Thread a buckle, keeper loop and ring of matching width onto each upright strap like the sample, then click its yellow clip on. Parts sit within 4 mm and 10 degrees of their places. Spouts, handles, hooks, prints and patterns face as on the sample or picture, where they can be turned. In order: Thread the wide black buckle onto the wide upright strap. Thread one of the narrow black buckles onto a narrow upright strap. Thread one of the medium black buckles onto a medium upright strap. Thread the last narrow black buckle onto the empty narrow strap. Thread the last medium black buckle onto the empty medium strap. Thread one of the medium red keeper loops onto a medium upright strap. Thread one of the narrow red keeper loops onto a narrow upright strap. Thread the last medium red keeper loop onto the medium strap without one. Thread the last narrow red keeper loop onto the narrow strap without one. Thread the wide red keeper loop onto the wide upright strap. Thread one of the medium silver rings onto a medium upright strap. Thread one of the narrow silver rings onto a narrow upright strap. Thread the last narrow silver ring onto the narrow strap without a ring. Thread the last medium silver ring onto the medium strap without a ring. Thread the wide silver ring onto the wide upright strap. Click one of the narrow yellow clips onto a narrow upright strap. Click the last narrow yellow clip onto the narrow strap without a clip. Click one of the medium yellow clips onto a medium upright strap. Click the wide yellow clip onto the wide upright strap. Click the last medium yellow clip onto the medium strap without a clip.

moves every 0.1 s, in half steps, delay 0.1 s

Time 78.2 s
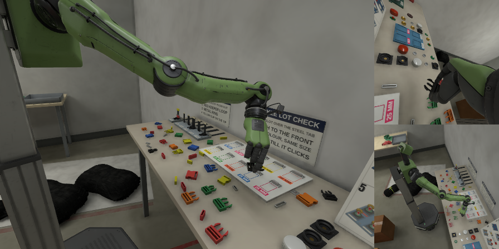C518 R553567374490600501485500401018t517523624i516568625m507545563r490543555e489505387

hold
hold
R501496502500498500500
R505496506503492501500t501524493
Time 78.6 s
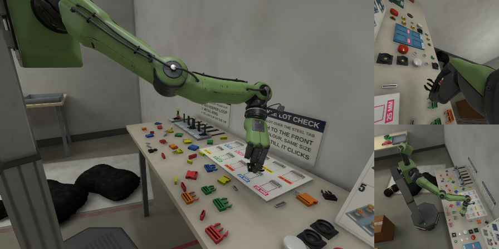C518 R553567374490599501485500401018t517523624i516568625m507545563r490543555e489505387

R510496511505482504500
R518508518508466507500
R525522523510452506500
R530528519510442506500
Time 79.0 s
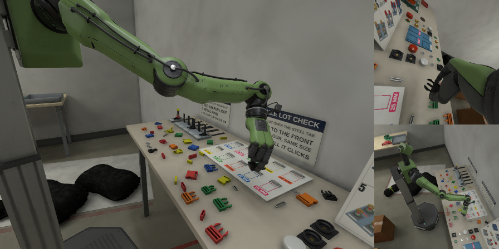C518 R556568377486599504504505400018t516523624i516568625m507545563r490543555e489505388

R534530510507436505500
R534532492501432502500
R534530474493432499500
R533524450487434496500
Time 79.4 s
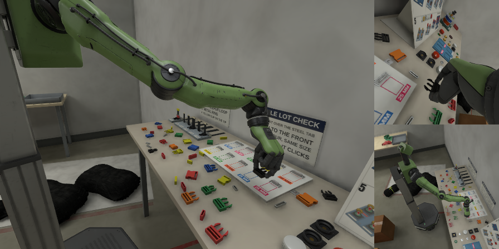C518 R563575377481598498551508414018t516523624i516568625m507545563r490543555e487507387

R531518433479436495500
R527508412474438493500
R523496401469440491500
R518482394463442490500
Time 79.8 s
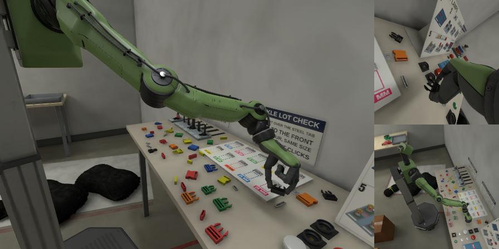C518 R570578360492596474585493448018t516523624i516568625m507545563r490543555e483510376

R514468396463444490500
R510456410461444490500
R505450426463442494500
R497450450465442498500
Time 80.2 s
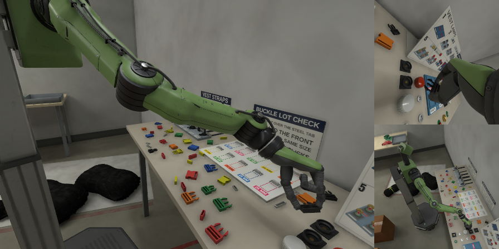C518 R574570338515585449597479494018t516523624i516568625m507545563r490543555e475507355

R492454475468440503500
R479468502471440510500
R467484524478440518500
R455506539483446524500
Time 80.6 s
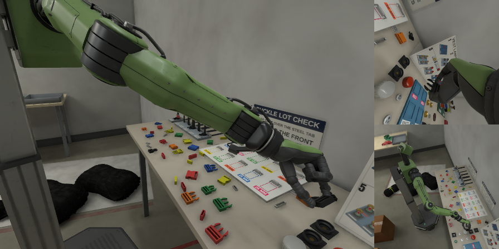C518 R572561334538573443589487543018t516523624i516568625m507545563r490543555e471492337

R447520545489456526500
R451522536491468522500
R463518524496482518500
R480510510498492510500
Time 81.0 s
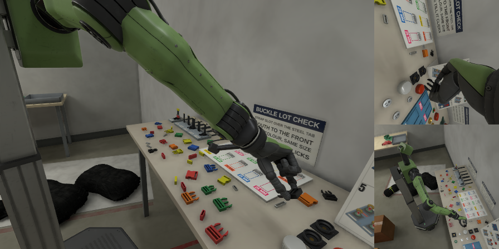C518 R562565343542575449573506568018t516523624i516568625m507545563r490543555e474477333

hold
hold
hold
hold
B500500504
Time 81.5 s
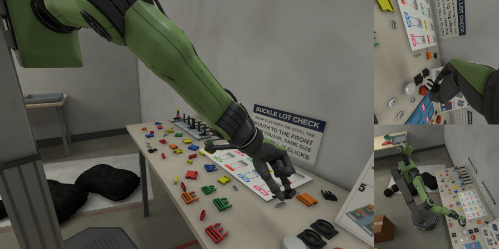C518 R560565344541576450571508570018t516523624i516568625m507545563r490543555e475475334

B500500512
B500500521
R500500504500500500500 B500500529
Rt500524493 B500500537
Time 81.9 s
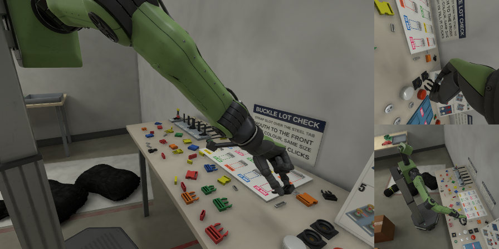C518 R563565350543576451569508572018t516523624i516568625m507545563r490543555e477475337

B500500545
R501498502 B500500551
B500500557
R499498503 B500500563
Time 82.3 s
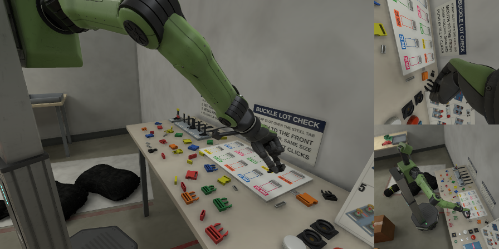C518 R569565375549576457559508581018t515523624i516568625m507545563r490543555e486475351

B500500568
B500500572
B500500575
B500500578
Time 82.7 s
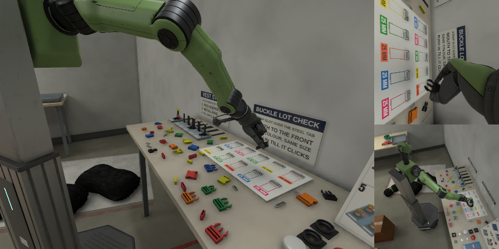C518 R573565416557576468541508591018t515523624i516568625m507545563r490543555e496474375

Rt503524493 B500500580
B500500581
R499500503 B500500581
B500500581
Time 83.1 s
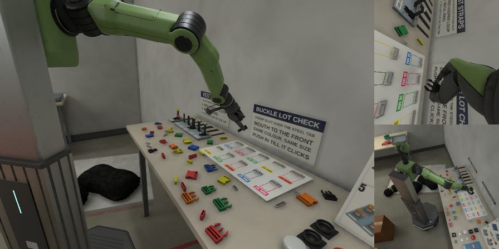C518 R566565464563576483517508598018t515523624i516568625m507545563r490543555e502474406

B500500579
B500500576
B500500573
B500500569
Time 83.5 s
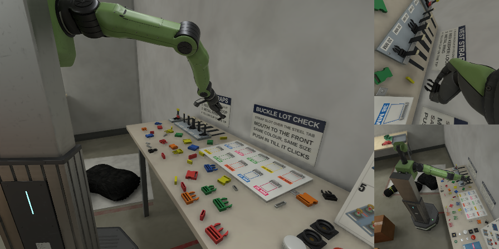C518 R547565508565576499493508599018t515523624i516568625m507545563r490543555e500474436

B500500563
B500500557
R501500497 B501500551
B501500545
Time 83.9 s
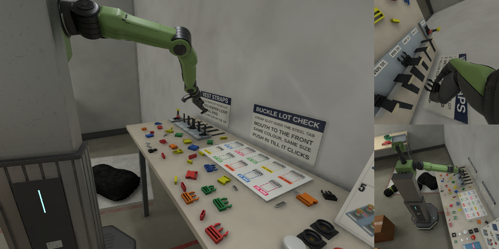C518 R525565541564576512474508596018t515523624i516568625m507545563r490543555e492474460

B500500538
B499500530
R502500499 B500500521
B500500513
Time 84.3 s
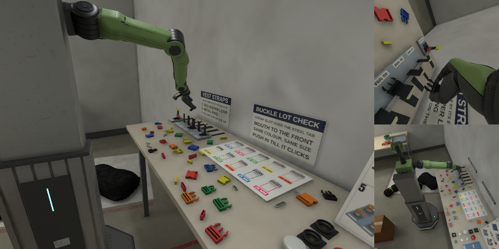C518 R508565558562576519462508592018t515523624i516568625m507545563r490543555e486474474

R504500498
hold
hold
hold
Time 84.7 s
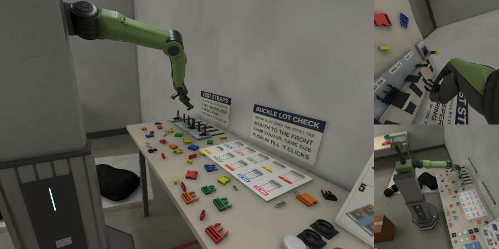C518 R506565561562576520460508591018t515523624i516568625m507545563r490543555e484474477

Rt504524493
hold
hold
R497504499502500499500
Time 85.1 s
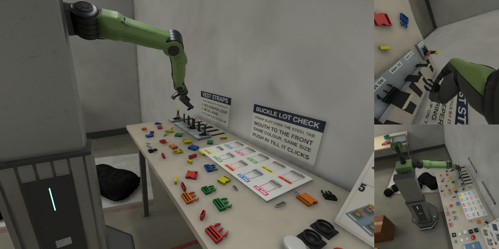C518 R506565560562576520460508591018t517523624i516568625m507545563r490543555e484474477

R493512499504498498500
R475524499505496502500
R458536501506494508500
R458548501508492507500
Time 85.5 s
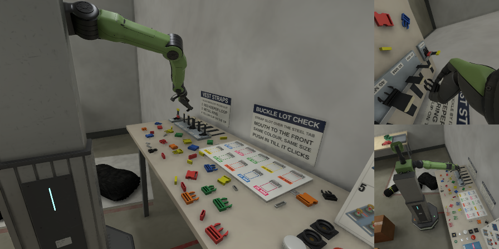C518 R503568560561575523459506591018t517523624i516568625m507545563r490543555e484480473

R470558502506494504500
R480566501506496499500
R492570502t501524493i503477493
R496562502504500498500
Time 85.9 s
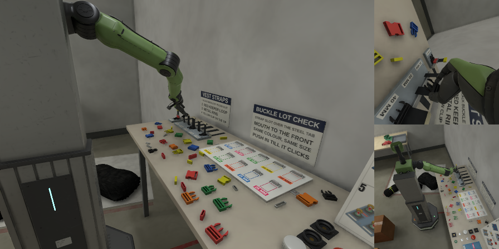C518 R497581560558576529455500589018t517523624i516568625m507545563r490543555e478499467

R498548501
R498532501501500497500
R500522500
R503514501
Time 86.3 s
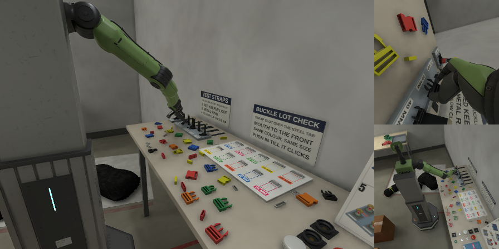C518 R496592561559575530455500589018t517523624i516568626m507545563r490543555e470511467

R505510502502500499500
R504508503
R504510503
R504510503501500497500
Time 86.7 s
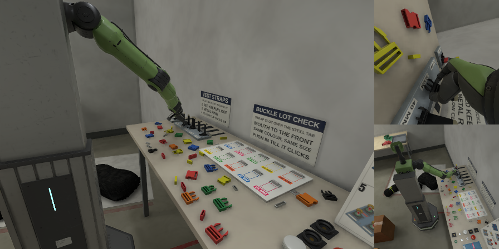C518 R497595561560574530455499589018t516523624i516568626m507545563r490543555e467514468

R503510501
R503510501
R503510501
hold
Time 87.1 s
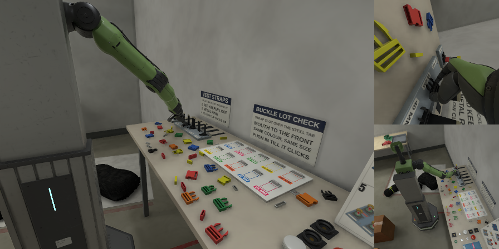C518 R498596562560573531455500589018t516523624i515568626m507545563r490543555e465516470

R501502502
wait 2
Rt501512497i501488497
Rt500501500i500499500
Rt500499500i500502500
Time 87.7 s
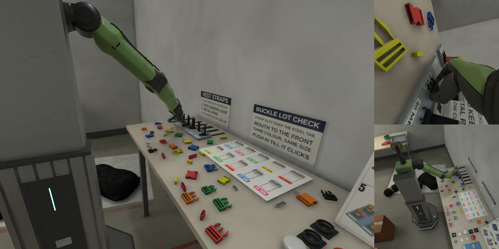C518 R498597562560573531455499589019t515523624i515568626m507545563r490543555e464516470

Rt500498500i500503500
Rt500497500i500503500
R500500500t501496500i501503500
Rt501496500
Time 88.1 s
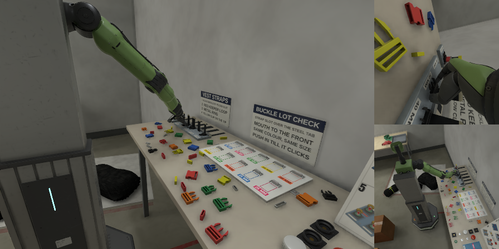C518 R498597562561573531455500589023t515520624i515572626m507545563r490543555e464516470

hold
Rt501498500
Ri500501500
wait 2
R501502502500504500500
R502502504498506501500i500501500
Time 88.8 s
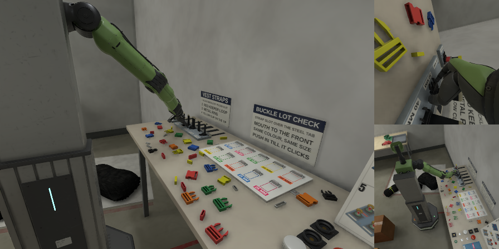C518 R498597562561573531455500589027t515517624i516573626m507545563r490543555e464516470

hold
hold
R502502499500500500500t500503500i499500499m500498512r500498510
Rt500504500i500496499m500498511
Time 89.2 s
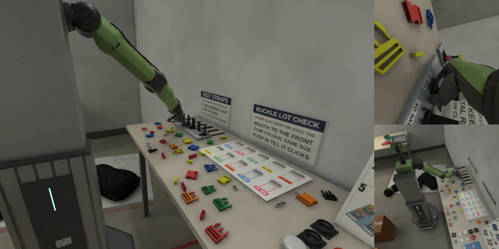C518 R498597562561574529458500591028t515516624i516574626m507545563r490543555e464517471

R500502500t500509499i500490498m500499507r500499507
Rt501516497i502483496m500501498r500500499
Rt502522495i503479494m500500497
Rt502514497i502487497m500500497r500500497
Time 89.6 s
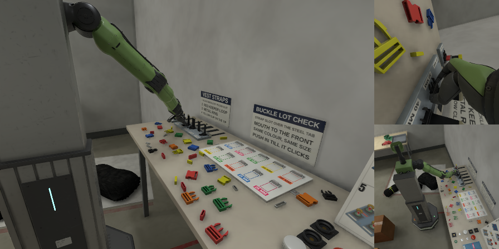C518 R498597562561574529458500591019t514521624i515568624m507543572r490541564e463517471

Rt502508499i501493499m500500497r500500497
Rt501508499m500500497
Rt501510498i501490498m500500497r500501497
Rt501508499i501492499m500500497r500501497
Rt501510498i501490498m500500497
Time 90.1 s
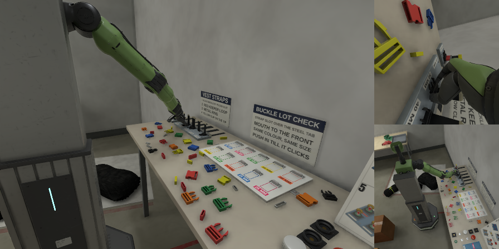C518 R498597562561574529458500591019t515522624i515568625m507544567r490541559e463517471

R500500500r500501498
R503488501t502513498i502488497m500501498
R503470501t501508499i501493498r500501499
R502446499500498500500
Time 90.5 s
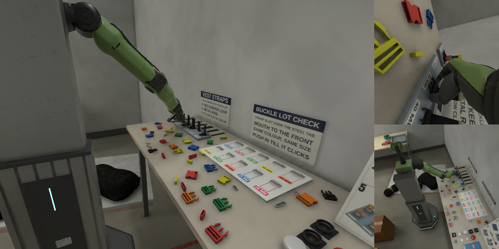C518 R498597562561574529457500591019t515522624i515568625m507544564r490542556e464516471

R501428497498496501500
R501420497499496503500
R503428501497494504500
R510454506500496500500
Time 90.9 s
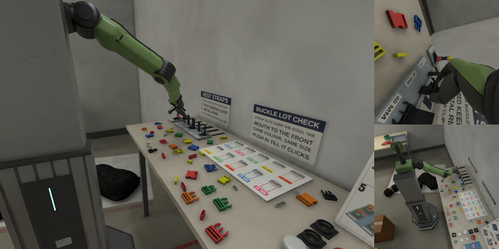C518 R499582562560574530456500590019t515522624i515568625m507545563r490543556e476503467

R516482510502498499500
R513496507
R506498504
hold
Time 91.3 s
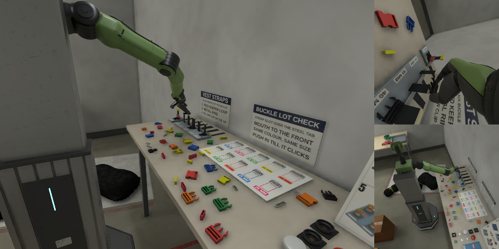C518 R501576564559574531454500589019t515522624i515568625m507545563r490543556e479496469

hold
hold
R498504501500498500500
R498508501501498497500
R498512501
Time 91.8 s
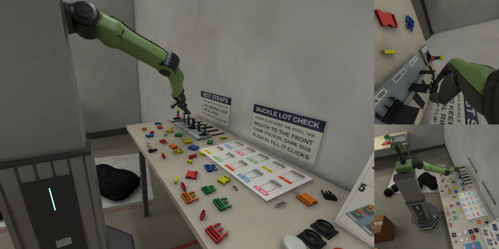C518 R501576564559574532453499588019t515522624i515568625m507545563r490543556e479497469

R498514501
R500518500502500499500
R500526500
R500538500502500499500
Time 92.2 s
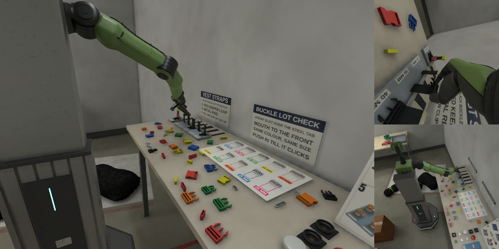C518 R501579564560573533453499588019t515522624i515568625m507545563r490543556e477501468

R500548500502500499500
R498550501504500498500
R498548501
R498540501501500497500
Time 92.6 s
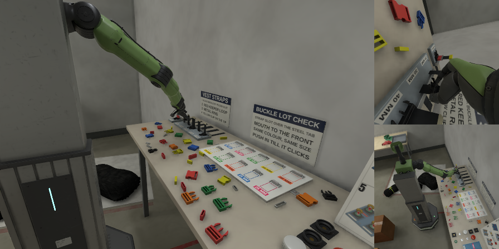C518 R501589564560572534453498588019t515522624i515568625m507545563r490543556e469511470

R498532501501500497500
R500524500
R497516499
R498506501
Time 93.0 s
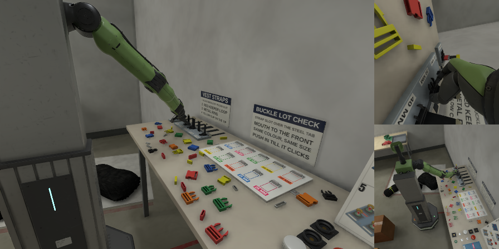C518 R501597564562571535453498588020t515522624i515568625m507545563r490543556e462517473

hold
Rt500511498i501490498
Rt500509499i501493499
Rt501507499i501495499
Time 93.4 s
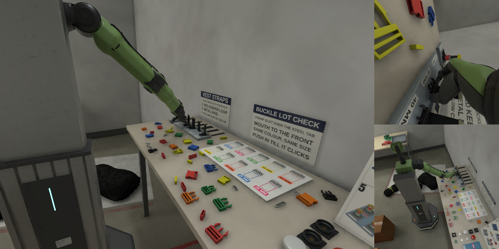C518 R501597564562571535453498588019t514522624i515568625m507545563r490543556e461517474

Rt500502500i500498500
Rt500499500i500501500
Rt500498500i500502500
Rt500497500i500504500
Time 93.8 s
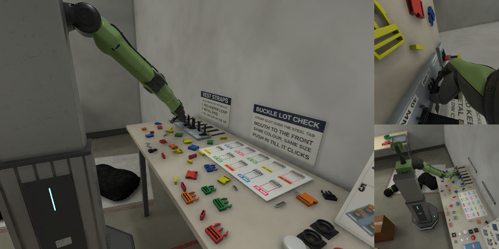C518 R501597564562571535453498588022t514520625i515569625m507545563r490543556e461517474

Rt500496500i500505500
Rt501496500i500506500m500499505r500498504
Rm500498507r500497506
Rt501499500i500503500m500499509r500498508
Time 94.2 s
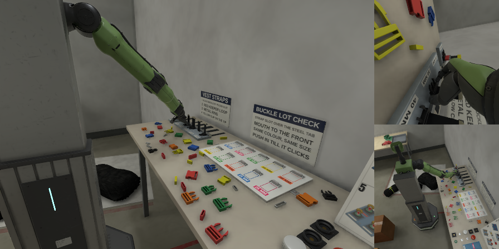C518 R501597564562571535453498588028t514516624i515574625m507544565r490542558e461517474

Rt501500500
Ri500501500m499501504r500500504
Rt502500500
hold
Rm500500501
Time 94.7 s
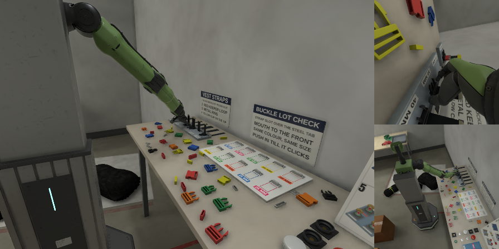C518 R501597564562571535453498588029t514516624i515577625m506544574r490540566e461517474

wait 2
R500492500e498492501
R500478500t502500500e498476501
R500460500t500501500e502462499
R499448498e508452494
